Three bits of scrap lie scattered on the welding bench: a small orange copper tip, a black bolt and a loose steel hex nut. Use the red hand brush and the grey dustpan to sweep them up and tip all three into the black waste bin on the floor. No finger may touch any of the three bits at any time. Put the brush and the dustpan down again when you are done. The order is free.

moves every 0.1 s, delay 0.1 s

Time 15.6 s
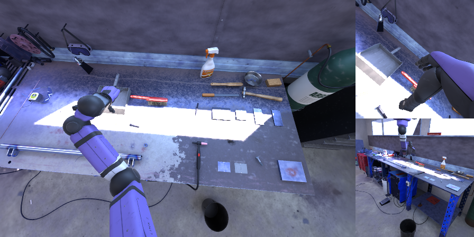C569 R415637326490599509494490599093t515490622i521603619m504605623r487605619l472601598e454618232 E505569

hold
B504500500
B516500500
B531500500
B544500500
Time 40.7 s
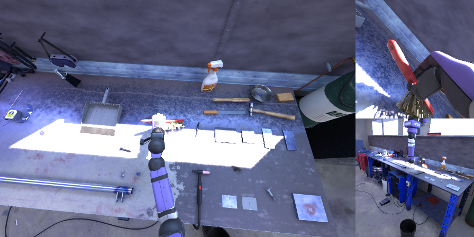C569 R469675312503592538486463592015t516530621i517561622m504560622r488554618l473559608e494644186 E505569

hold
B495500500
Rt502537480 B487500500
B477500500
B469500500
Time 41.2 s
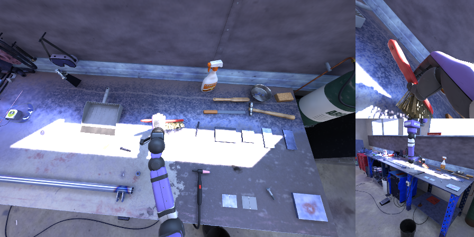C569 R469675312503592538486463592015t515531621i517562622m504560622r488554618l473559608e494644187 E505569

B460500500
B452500500
B446500500
B441500500
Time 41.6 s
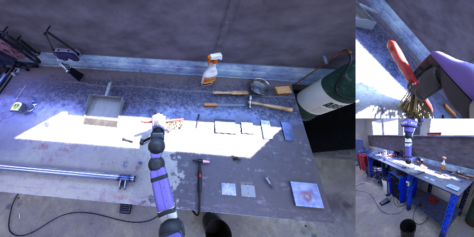C569 R469675312503592538486463592016t514531621i517561622m504561623r488555618l473559608e494644187 E505569

B436500500
B432500500
Ri503476492m501486493 B430500500
B430500500
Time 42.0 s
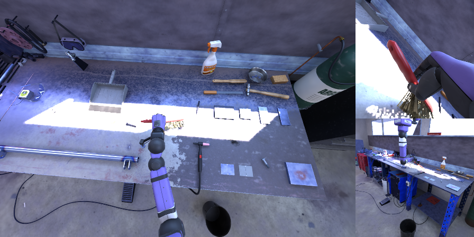C569 R469675312503592538486463592016t514531621i517561622m504561623r488555618l473559608e494644187 E505569

B430500500
Ri496483494r500494498 B432500500
Rt507539480i495486495 B435500500
B439500500
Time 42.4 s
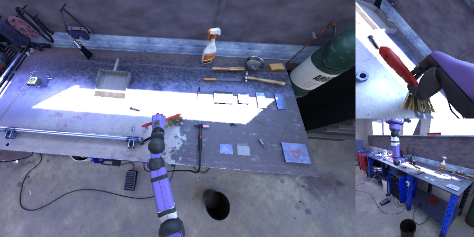C569 R469675312503593538486463592016t512529621i524558622m506561623r488558620l473559608e494644187 E505569

Ri498482494r501495498 B444500500
Ri499480493r501497499 B451500500
B458500500
B466500500
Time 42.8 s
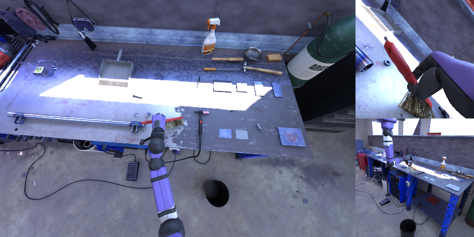C569 R469675311503592538486463592016t514530621i520561622m505561623r488555619l473559608e494644187 E505569

B475500500
B484500500
hold
hold
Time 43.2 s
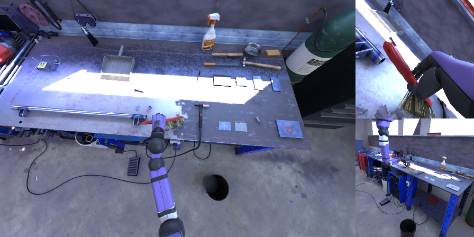C569 R469675311503592538486463592016t515530621i523560622m506561623r488556619l473559608e494644187 E505569

hold
Rt506538480
hold
hold
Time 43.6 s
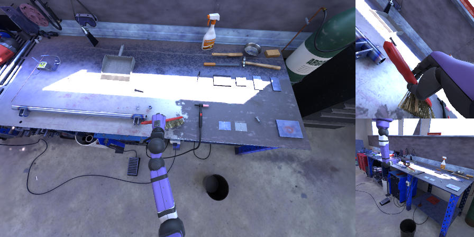C569 R469675312503592538486463592016t515530621i523560622m506561623r488555619l473559608e494644187 E505569

R500499500
Re500504500
Re500509501
R500499500e499514502
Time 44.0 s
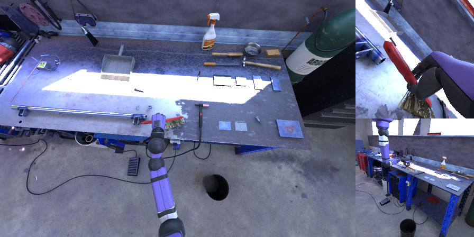C569 R469674312503592538486463592016t516530621i523561622m506561623r488555619l473559608e494643187 E505569

Re499516502
Re499517503
Re499518503
Re499517504
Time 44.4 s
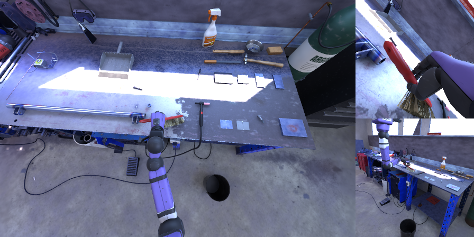C569 R469667312503592538486463592016t516530621i523561622m506561623r488555619l473559608e493643187 E505569

Re499514503
R500500500e499510503
Re499506502
hold
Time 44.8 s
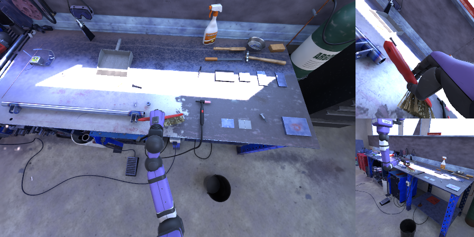C569 R469662311503592538486463592016t516530621i523561622m506561623r488555619l473559608e493643189 E505569

Rt506538479i497479492m499486493r500496498
hold
hold
hold
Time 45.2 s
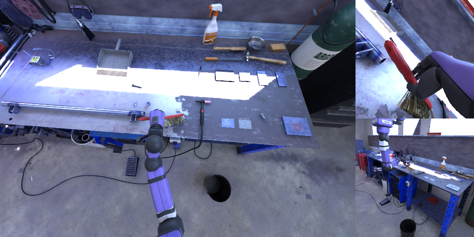C569 R469661312503592538486463592016t516530621i523561622m504561622r488554618l473559608e493644189 E505569

R500500500502500501500r501496498
R500500499505501502500
R501501498508502503500
R501501498511502504500
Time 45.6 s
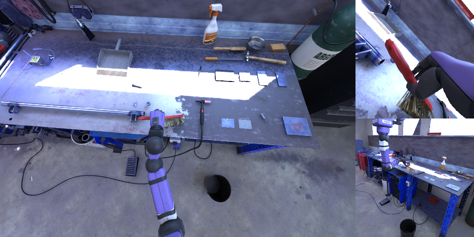C569 R469661312502591542488458590016t517530621i523561623m504560622r488554618l473559608e494644187 E505569

R502501497513502505500
R501501497514502505500
R501501497515502505500
R501501498515502505500
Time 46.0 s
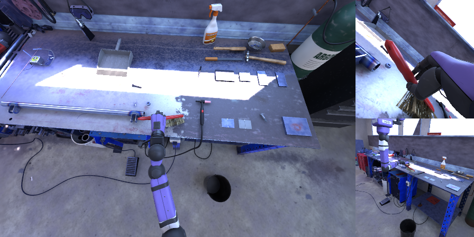C569 R469661311497581559494441581016t518530621i523561623m504560622r488553618l473559608e496644180 E505569

R501502497514501505500
R501502498514501506500t503537480i497477491
R501502498515502506500
R500501498515502506500
